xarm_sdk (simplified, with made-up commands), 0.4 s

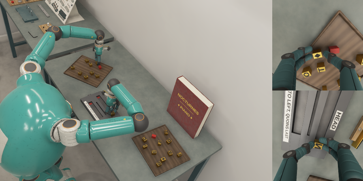R 417 -82 47, 1 0 -100, 95 30 1, 15, tips 0 -17 145, 12 12 144, -12 19 147. L 601 377 32, -1 0 -100, -43 -90 0, 29, tips 0 24 145, 12 -22 147, -12 -22 147. Base. Camera -229 -929 1336, 49 51 -71, 79 -59 12
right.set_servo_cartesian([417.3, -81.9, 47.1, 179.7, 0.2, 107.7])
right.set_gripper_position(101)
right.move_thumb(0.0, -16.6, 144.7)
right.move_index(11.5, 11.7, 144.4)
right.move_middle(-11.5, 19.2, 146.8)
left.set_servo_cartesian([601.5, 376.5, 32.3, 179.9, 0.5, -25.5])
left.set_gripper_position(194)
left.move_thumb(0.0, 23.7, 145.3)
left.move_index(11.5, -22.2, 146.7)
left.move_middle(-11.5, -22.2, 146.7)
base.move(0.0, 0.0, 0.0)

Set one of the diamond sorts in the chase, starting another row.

right.set_servo_cartesian([417.0, -86.1, 39.4, 179.6, 0.2, 107.7])
right.set_gripper_position(3)
right.move_thumb(0.0, -11.2, 142.9)
right.move_index(11.5, 12.2, 144.4)
right.move_middle(-11.5, 9.8, 143.7)
left.set_servo_cartesian([601.5, 376.5, 30.6, 179.9, 0.5, -25.5])
left.move_thumb(0.0, 23.7, 145.2)
left.move_index(11.5, -21.9, 146.8)
left.move_middle(-11.5, -21.9, 146.8)
base.move(-0.2, -0.2, 0.0)
